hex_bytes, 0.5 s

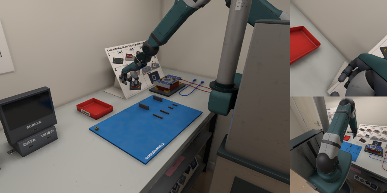R -76 378 919, 0 100 0, -84 0 55, 14, tips 17 26 107, 17 67 108, 6 43 74. Base. Camera 478, 1 43 90, 100 -2 0

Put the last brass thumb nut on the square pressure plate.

8197FF804800800800DB3800800800800800800800800800805800B4F
